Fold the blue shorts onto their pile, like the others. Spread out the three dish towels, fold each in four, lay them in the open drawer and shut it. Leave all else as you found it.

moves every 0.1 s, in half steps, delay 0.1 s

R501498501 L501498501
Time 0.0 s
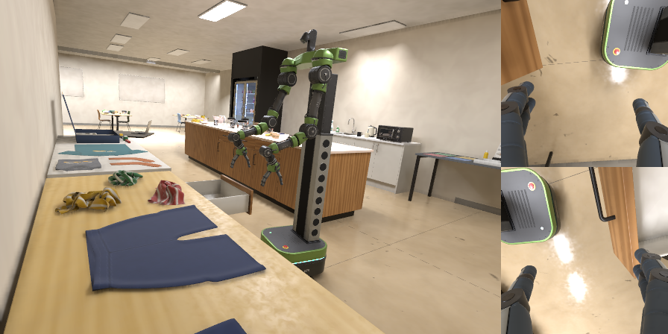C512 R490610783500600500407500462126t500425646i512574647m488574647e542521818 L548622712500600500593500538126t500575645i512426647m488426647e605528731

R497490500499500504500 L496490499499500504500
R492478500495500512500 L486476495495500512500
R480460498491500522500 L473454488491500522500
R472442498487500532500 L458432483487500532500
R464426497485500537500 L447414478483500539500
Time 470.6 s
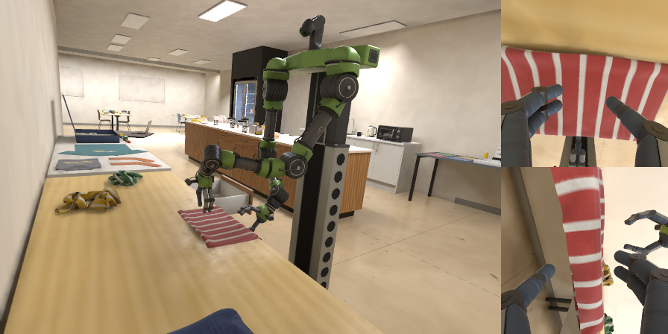C512 R500628553417518447485402490079t500452646i512547646m488547647e530563657 L458602527501600500447500585057t500538646i512464646m488463646e549553537

R468500479
R458498472
R449498467
R449498467t500501500i500499500m500499500
R456498474t500504500i500496500m500497500
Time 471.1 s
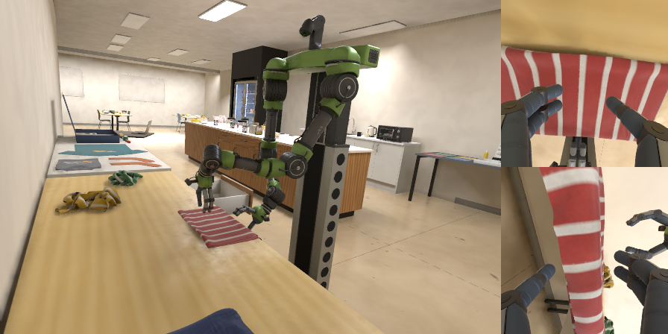C512 R493628549417518447485402490079t500452646i512547646m488547647e533564654 L458602526501600500447500585057t500538646i512464646m488463646e549553537

R471494481t500503500 L501498501
R487492491t500506500i500495500m500495500
R500490500t500514499i500489500m500489500
R512492508t500502500i500498500m500499500
R520494513t500509499i500491500m500492500
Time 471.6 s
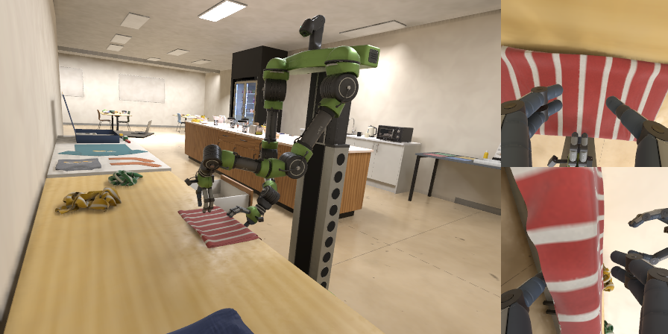C512 R488627546417518447484402491060t500462645i512538646m488539647e533564652 L458602526501600500447500585057t500538646i512464646m488463646e549553537

R523494516t500499500i500499500m500499500
R525492517499500501500t500502500i500497500m500496500
R526492516
R526492516t500503500i500497500m500496500
R520490513t500504500
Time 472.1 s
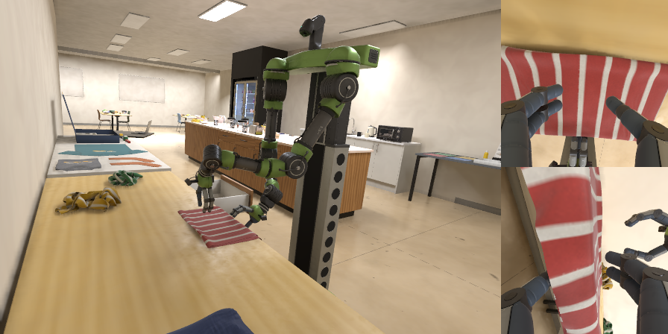C512 R493626548417518447485402491055t500464645i512535646m488536647e532563655 L458602527501600500447500585057t500538646i512464646m488463646e549553537

R515490511t500511498i500491499m500492499
R510490507t500501500i500499500m500499500
R510488504t500508499i500493499m500492499
R509488502t500501501i500498500m500497500
R507488504t500504500i500497500m500496500
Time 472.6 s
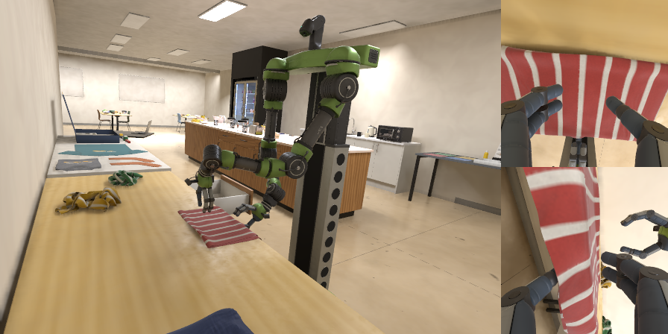C512 R496624550417518447485402491039t500472644i512528646m488529646e532563657 L458602527501600500447500585057t500538646i512464646m488463646e549553537

R506492505t500512497i500490498m500490498
R504492504t500504501i500496501m500496501
R504494504t500502501i500497501m500496501
R504494501t500499501i500500501m500500501
R504494501t500511497i500491498m500491498
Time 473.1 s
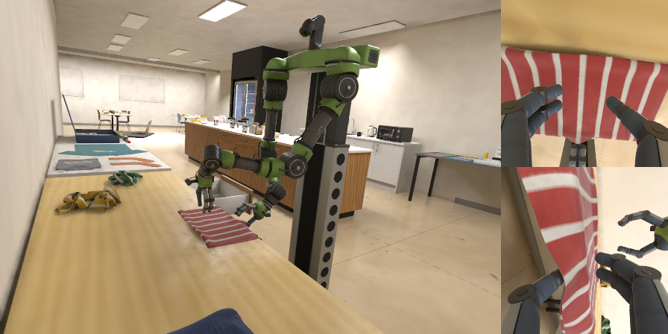C512 R496622551417518447485402491027t500478645i512523646m488522647e531563658 L458602527501600500447500585057t500538646i512464646m488463646e549553537

R504494501t500501500i500498500m500499500
Rt500509497i500492498m500491497
Rt500497502i500500501m500500501
R501498501t500504499i500497499m500496499
Rt500498502i500500501m500500501
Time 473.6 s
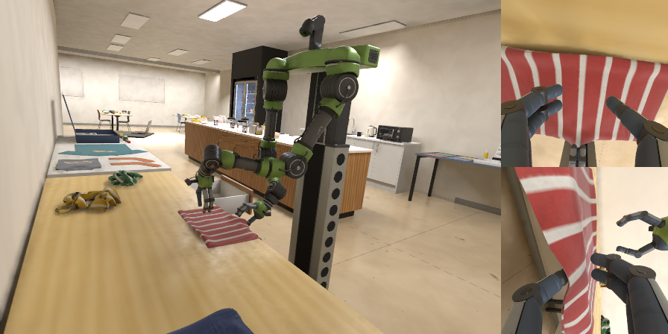C512 R497622551417518447485402491015t500484644i512517646m488516646e531563658 L458602527501600500447500585057t500538646i512464646m488463646e549553537

Rt500504499i500497499m500497499
Rt500511495i500491497m500491497
Rt500501500i500499500m500500501
Rt500504499i500496499m500496499
R503500503t500494503i500504502m500504502
Rt500506498i500495499m500494498
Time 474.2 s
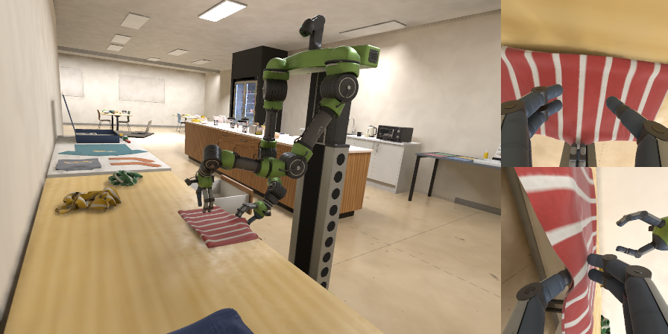C512 R497622551417518447485402491005t500489643i512512645m488512645e531563658 L458602527501600500447500585057t500538646i512464646m488463646e549553537

Rt500497503i500501502m500501502
Rt500503499i500498499m500497499
Rt500511495i500491497m500491497
Rt500521488i500483492m500483492
Rt500520489i500484493m500484492
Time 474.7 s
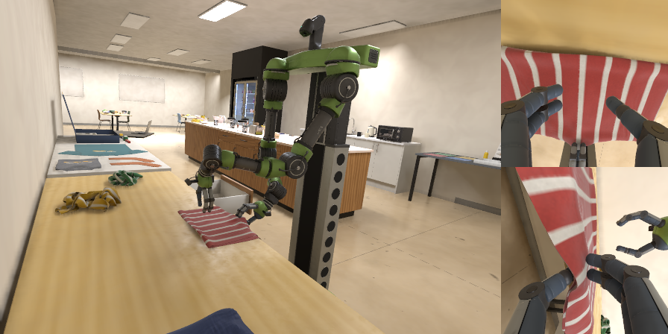C512 R497622551417518447485402491000t500493643i512509644m488508645e531563658 L458602527501600500447500585057t500538646i512464646m488463646e549553537

Rt500519489i500485493m500484492
Rm500484492
Ri500485493
hold
hold
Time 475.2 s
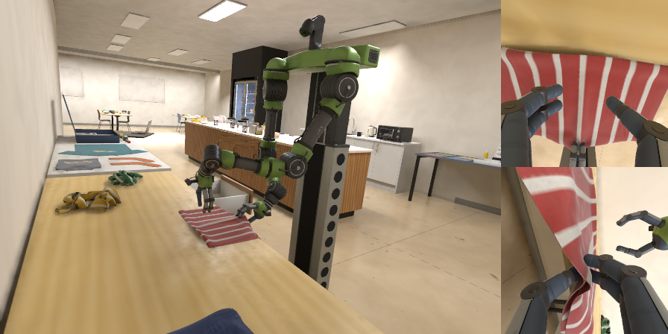C512 R497622551417518447485402491000t500494642i512507644m488507644e531563658 L458602527501600500447500585057t500538646i512464646m488463646e549553537

hold
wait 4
R503490500501500499500 L503502500
R501480499503500497500 L501508499
R497464497505500494500 L501514499
R496452496505500491500 L503518497
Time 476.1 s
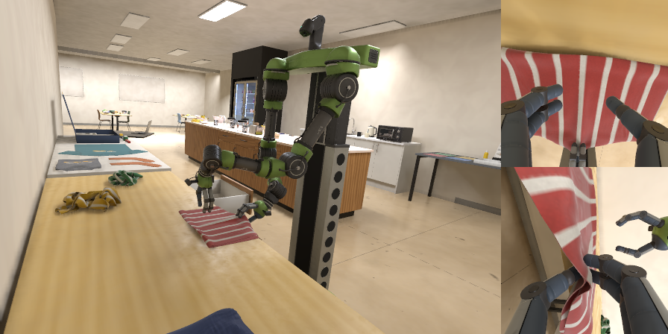C512 R497620551417519448484402490000t500494642i512507644m488507644e531563659 L458603526501600500447500585057t500538646i512464646m488463646e549553537

R494444495507500490500 L503520497
R494440495507500490500 L503524497
R494438495507500490500 L503524497
R494440495507500490500 L503524497
R494448495505500491500 L503520497
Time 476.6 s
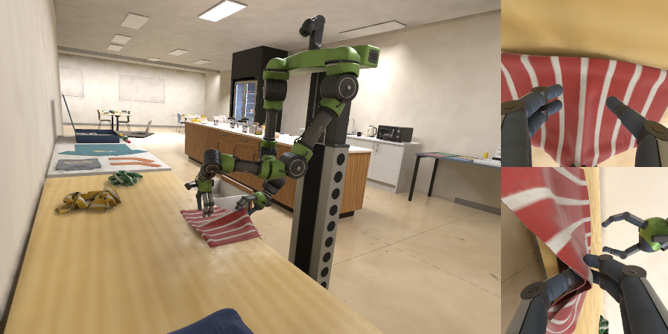C512 R496611550418526448478403486000t500494642i512507644m488507644e532563661 L458607526501600500447500585057t500538646i512464646m488463646e549553537

R496458496 L503516497
R497472497503500497500
hold
R501494501 L501500501
L501500501
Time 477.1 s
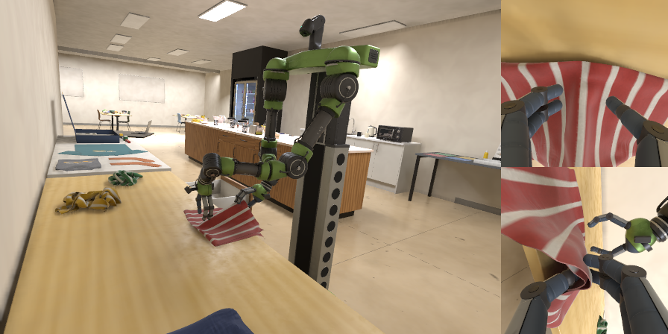C512 R494603549420531449474405483000t500494642i512507644m488507644e532563661 L458610525501600500447500585057t500538646i512464646m488463646e549553537

hold
hold
hold
hold
hold
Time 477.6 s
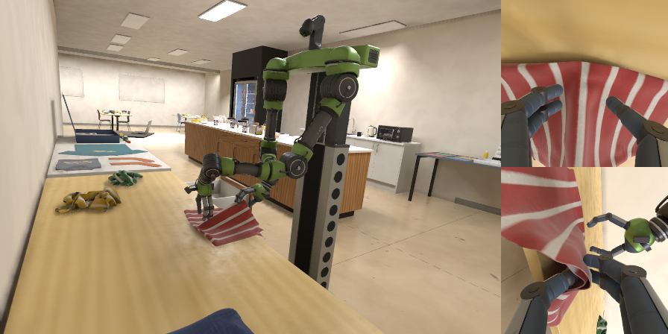C512 R495603549420531449474405483000t500494642i512507644m488507644e532563661 L458610525501600500447500585057t500538646i512464646m488463646e549553537

hold
L500508500
L499520499
L496534496499500499500
L493540496496500499500
L494538497
L499532499
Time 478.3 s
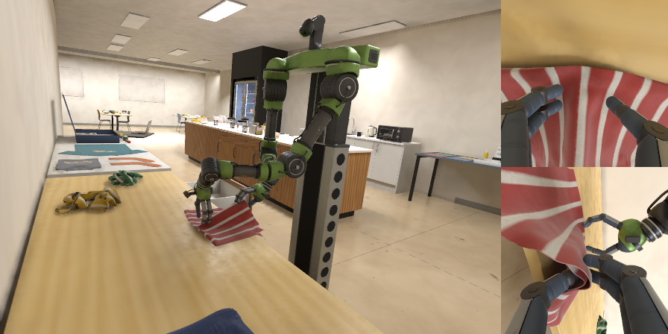C512 R495603549420531449474405483000t500494642i512507644m488507644e532563661 L457616524501600499447502585057t500538646i512464646m488463646e548552536

L501524501
L503520500
L501518501
L501514501
hold
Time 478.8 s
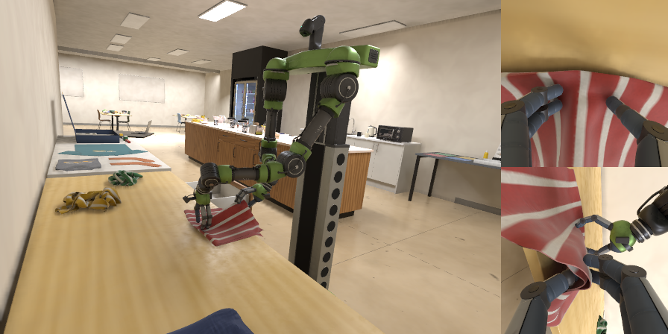C512 R495603549420531449474405483000t500494642i512507644m488507644e532563661 L457620524501600498447502585057t500537646i512464646m488463646e547552536

L503506500
hold
hold
Lt500497499i500502500m500502500
Lt500491499i500506500m500506500
Lt500482496i500513498m500513498
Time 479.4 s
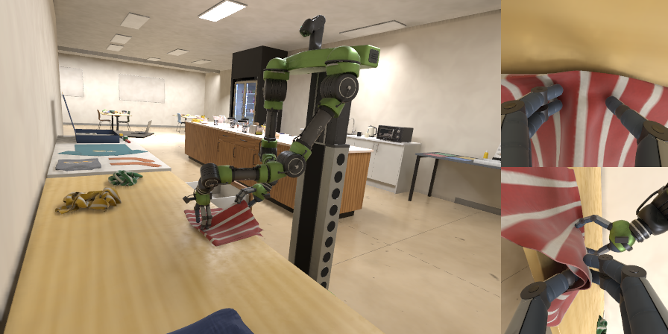C512 R495603549420531449474405483000t500494642i512507644m488507644e532563661 L457620525501600499447501585055t500536645i512464646m488463646e547551536

Lt500474493i500520496m500521496
Lt500477493i500520496m500520496
Lt500487496i500513497
Lt500500501i500502500m500502500
Lt500512505i500493503m500493503
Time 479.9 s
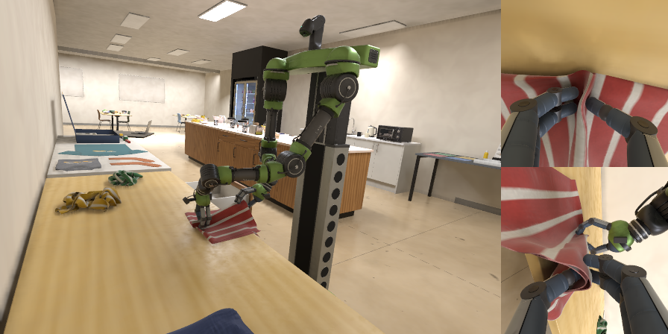C512 R495603549420531449474405483000t500494642i512507644m488507644e532563661 L457621524501600498447502585006t500509638i512485642m488485643e547552536

Lt500519507i500487504m500487504
Lt500514505i500490504m500490504
L501502501499500499500t500509503i500492503m500492503
Lt500503501i500497501m500497501
Lt500497500i500502500m500502500
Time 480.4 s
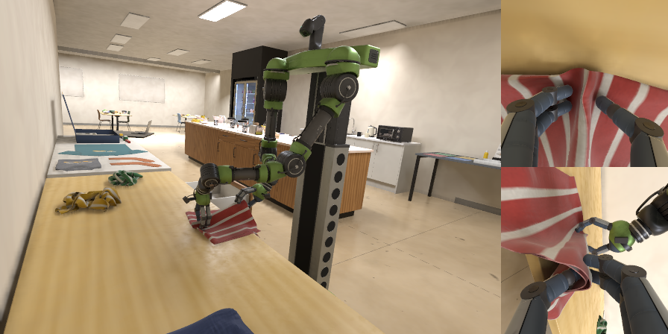C512 R495603549420531449474405483000t500494642i512507644m488507644e532563661 L457620524501600498447503585032t500524645i512475647m488476647e547551536

Lt500492498i500507498m500507498
Lt500485495i500513496m500513496
Lt500478491i500518494m500518494
L503502500t500481492i500516495m500516495
L503498500499500499500t500489496i500511497m500511497
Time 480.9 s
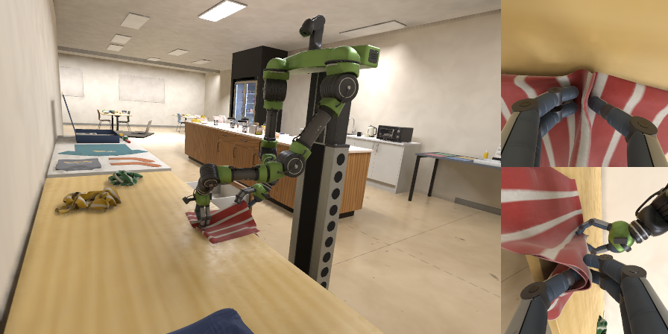C512 R494603549420531449474405483000t500494642i512507644m488507644e532563661 L457621524502600497447503585006t500510640i512487643m488487643e547551536

Lt500494499i500507499m500508499
Lt500495499i500506499m500507499
L501500501
L501500501499500499500t500493498i500508498m500508498
hold
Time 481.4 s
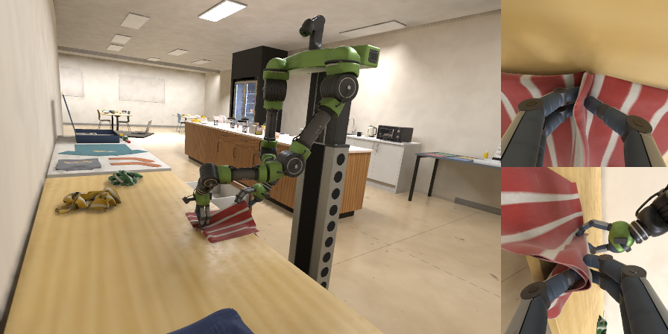C512 R495603549420531449474405483000t500494642i512507644m488507644e532563661 L457621524503600497447504585001t500508641i512489644m488489644e546551536

hold
L501502501497500500500t500493498i500507498
Lt500495499i500505498m500506498
Lt500488495i500511496m500511496
L501502501500500500500t500481489i500517492m500517492
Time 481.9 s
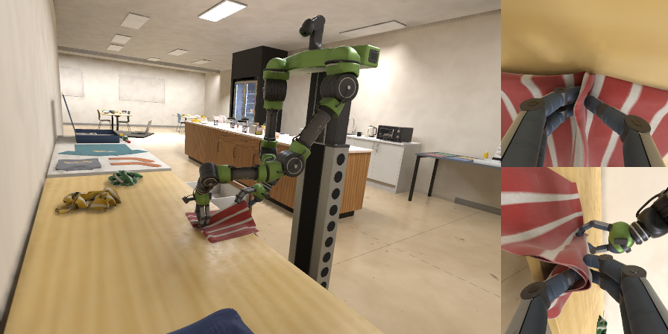C512 R495603549420531449474405483000t500494642i512507644m488507644e532563661 L457620524503600495447506585001t500507642i512490645m488490645e546551537

L503504500t500481489m500518492
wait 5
R500496500 L501494501500500503500
R503494500 L501484501
R503490500 L503466500500500506500
R504488501 L503450500500500508500
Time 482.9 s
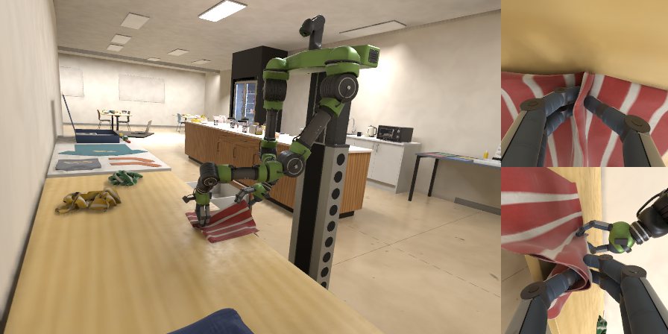C512 R494603549420531449474405483000t500494642i512507644m488507644e532563661 L457619524502600495447505585000t500507642i512490645m488490645e547551537

R506486503 L503440500502500510500
R506484503 L503436503502500510500
R506476503 L501434501500500511500
R504468501 L503432500499500510500
R503450503 L503426500498500509500
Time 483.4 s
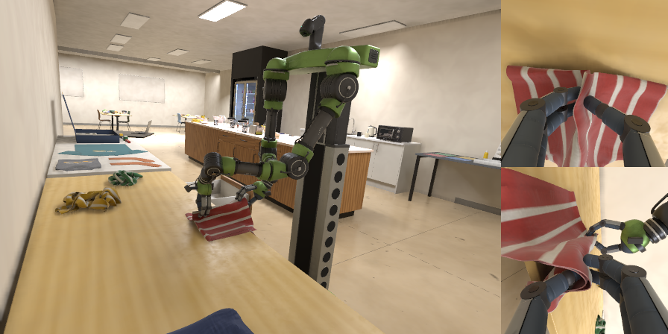C512 R495599549420531449474405483000t500494642i512507644m488507644e532563661 L457607524495600496447501585000t500507642i512490645m488490645e551554538

R504436504 L504420501498500509500
R506422503 L503414503495500509500
R506416503 L504414504495500509500
R506414503 L504414504495500509500
R506414503 L504414504495500509500
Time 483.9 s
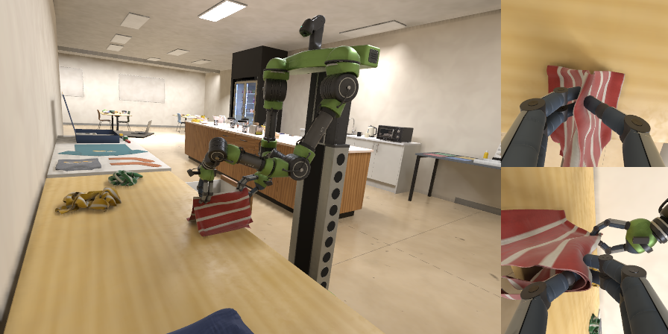C512 R496586550420531449474405483000t500494642i512507644m488507644e532563661 L457592525489599493447500585000t500507642i512490645m488490645e553555538

R506416503 L504414504495500509500
R506416503 L504414504495500509500
R504428504 L504426504493500507500
R503442503 L503440503
R503464503 L503462503497500503500
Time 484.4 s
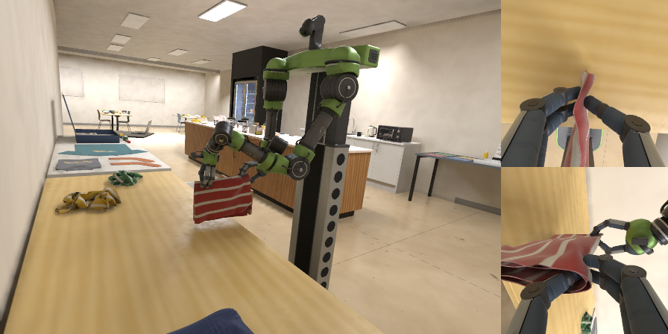C512 R497571550420531449474405483000t500494642i512507644m488507644e532563658 L457576525484598490447500585000t500507642i512490645m488490645e552555539

hold
hold
hold
hold
hold
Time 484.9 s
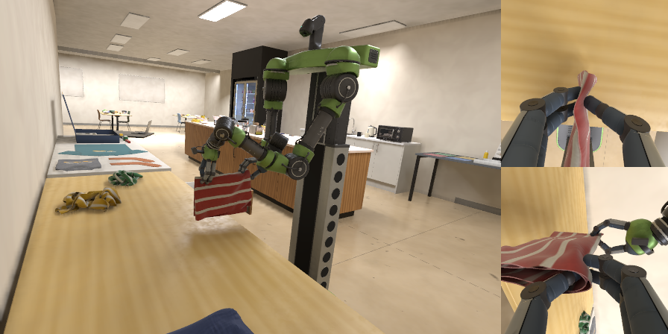C512 R497568550420531449474405483000t500494642i512507644m488507644e532563656 L457573525483598489447500585000t500507642i512490645m488490645e551554538

hold
hold
hold
hold
hold
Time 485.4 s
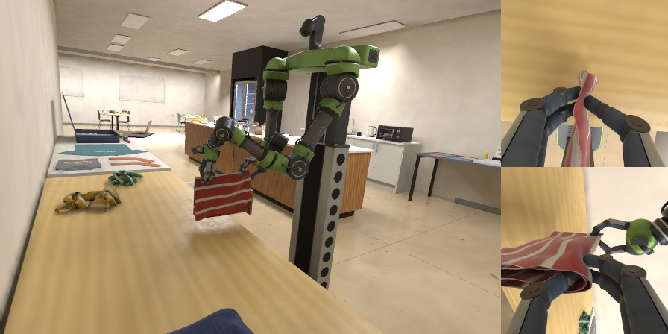C512 R497568550420531449474405483000t500494642i512507644m488507644e532563656 L457573525483598489447500585000t500507642i512490645m488490645e551554538

hold
hold
hold
hold
B501500497
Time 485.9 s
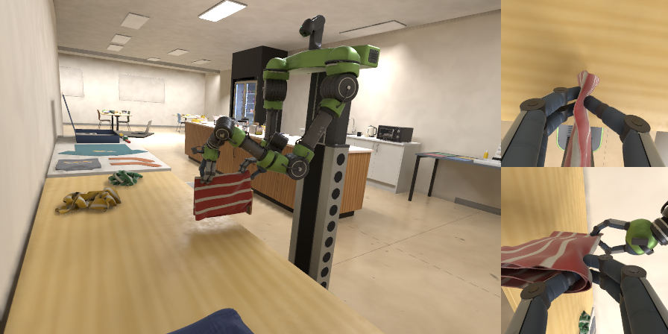C512 R497568550420531449474405483000t500494642i512507644m488507644e532563656 L457573525483598489447500585000t500507642i512490645m488490645e551554538

B504499492
B508498484
B511498477
B515497469
B518496463
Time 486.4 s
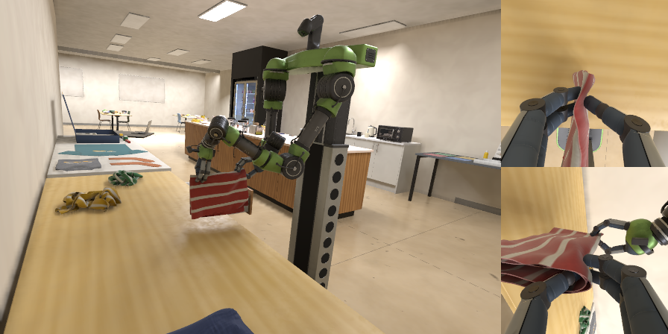C512 R489568554417531454473405485000t500494642i512507644m488507644e531563658 L448573531482598490452500588000t500507642i512490645m488490645e543554539

R501498501 B521495456
B524494450
Rm500484492 B527493443
Li500517492 B530493438
B532492433
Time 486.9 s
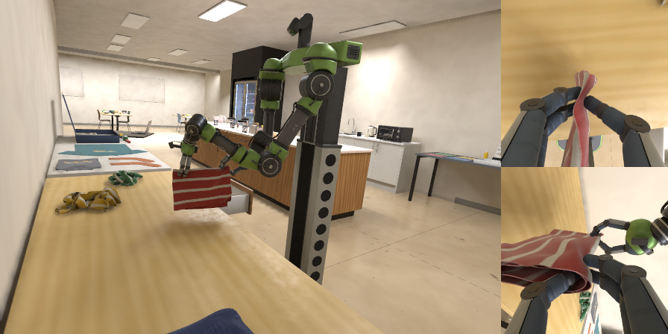C512 R468567568410531471470405490000t500494642i512507644m488507644e529563662 L424573554481598494469500595000t500507642i512490645m488490645e518554543

B534491428
Li500517492 B536490423
B538490420
B539490417
Lt500481490 B540489415
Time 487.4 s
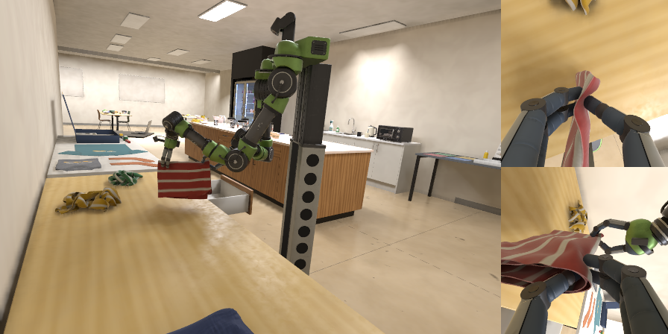C512 R445567592405531494469405498000t500494642i512507644m488507644e527563668 L398573589480598499494500600000t500507642i512491645m488491645e491554554

B541489413
B542489412
Li500517492 B542489411
B542488411
Lm500518491 B541488412
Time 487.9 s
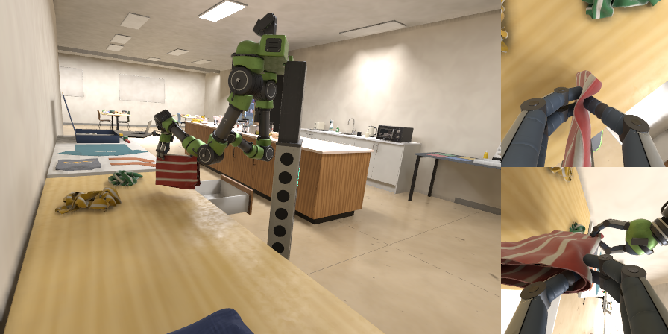C512 R425567630408531524470405508000t500495642i512507644m488507644e527563676 L380573641481598505525500597000t500507642i512491645m488491645e457554579

B541489413
Lt500481489 B540489415
B539490418
B537490421
B536491425
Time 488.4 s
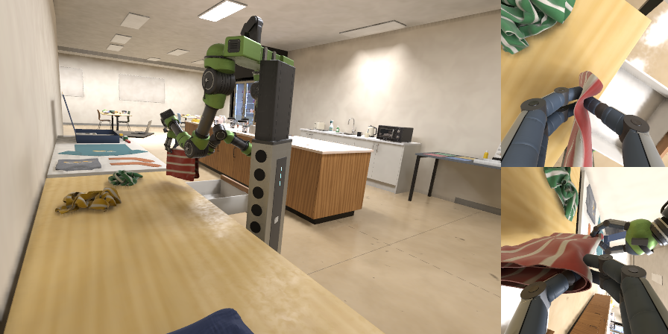C512 R418567675421531552474405517000t500495642i512507644m488507644e530563686 L379573700483598511556500583000t500506642i512491645m488491645e430554620

B534491429
B532492434
B529493439
B526494444
B523494450
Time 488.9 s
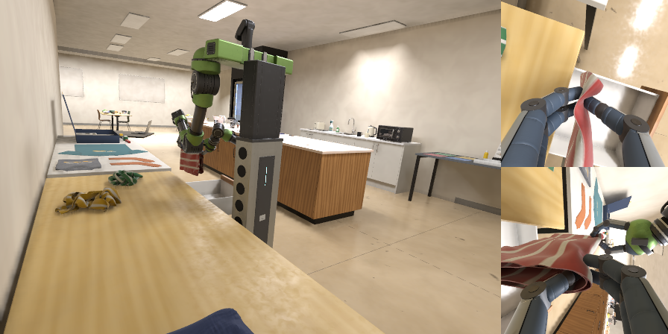C512 R421568704434531568478405522000t500495642i512507644m488507644e532563690 L389573737486598514572500569000t500506642i512491645m488491645e422554645

B520495457
B517496464
B514497471
B511498478
L500498497 B507499485
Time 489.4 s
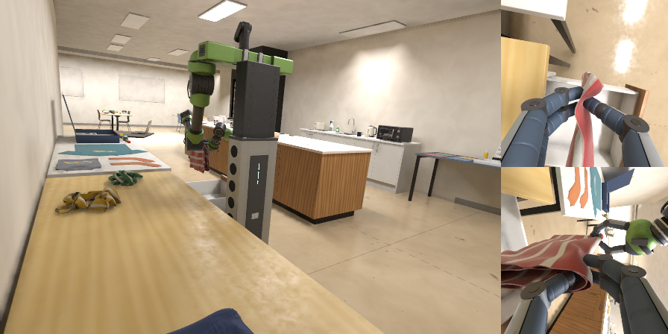C512 R427567721444531576482405525000t500495642i512507644m488507644e535563693 L399573759488598516581500559000t500506642i512491645m488491645e419554665

B504499492
hold
Lm500517492
hold
hold
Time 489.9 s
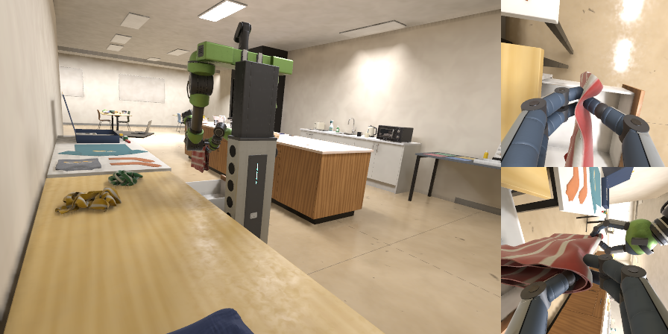C512 R428567724445531578482405525000t500495642i512507644m488507644e536563694 L401573762488598517582500557000t500506642i512491645m488491645e419554669

hold
hold
hold
hold
hold
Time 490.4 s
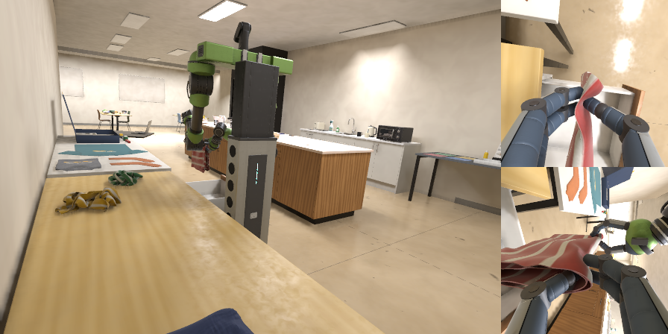C512 R428567724445531578482405525000t500495642i512507644m488507644e536563694 L401573762488598517582500557000t500506642i512491645m488491645e419554669

hold
hold
hold
hold
hold
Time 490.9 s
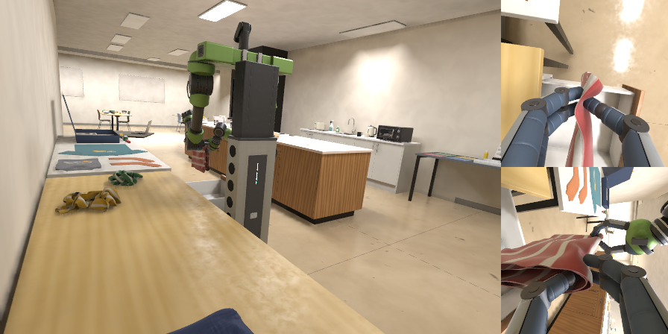C512 R428567724445531578482405525000t500495642i512507644m488507644e536563694 L401573762488598517582500557000t500506642i512491645m488491645e419554669

hold
hold
hold
R504512484 L505510486
R507526469499502501500 L510526471499502501500
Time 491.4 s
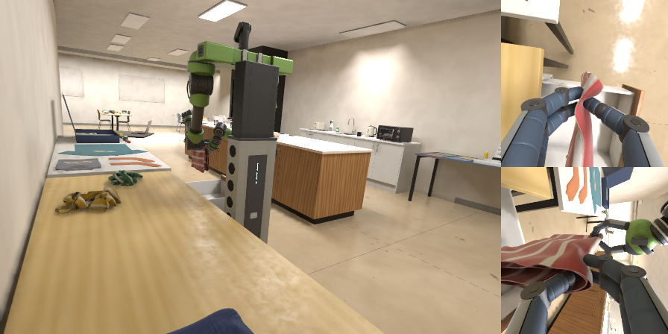C512 R428567724445531578482405525000t500495642i512507644m488507644e536563694 L401573762488598517582500557000t500506642i512491645m488491645e419554669

R510548447496502502500 L516548450497502503500
R514564429494504503500 L521564433494504503500
R516576417494504503500 L523574421494504503500
R517580413493504505500 L525578417493504505500
R517582413493504505500 L525580417493504505500
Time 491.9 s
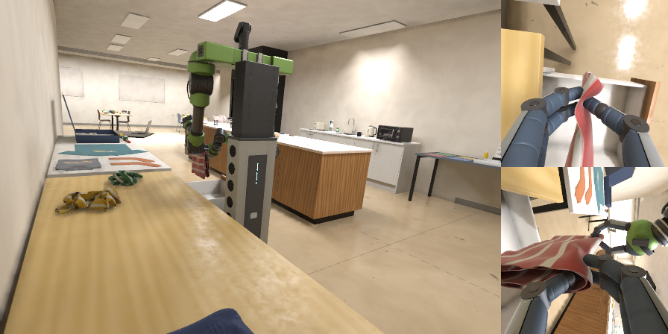C512 R430580711447532578485405528000t500495642i512507644m488507644e538563697 L405585750487598514583503556000t500506642i512491645m488491645e424560656

R516582414492504503500 L523582418493504505500
R508582420489504500500 L515584424
R498582431486502498500 L503584432496502504500
R486584441480500495500 L490584440497500506500
R479586449477498493500 L482586448
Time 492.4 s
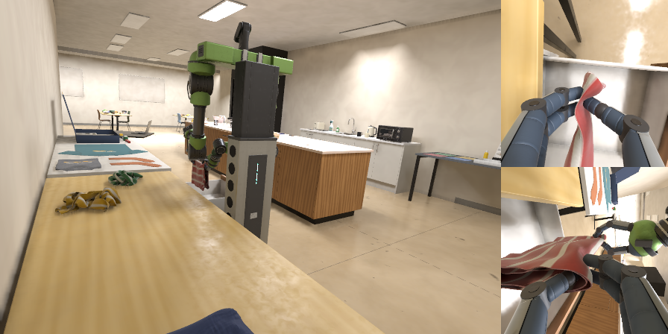C512 R431594697448536577486407535000t500495642i512507644m488507644e536563698 L407600737484598511584507554000t500506642i512491645m488491645e428563643

R475584456476498491500 L477586454500500506500
R476584461476498491500 L476586459500500506500
R476584467477496490500 L476586464500500506500
R478582471477496490500 L479584470500500506500
R484578479478496491500 L484580479502500507500
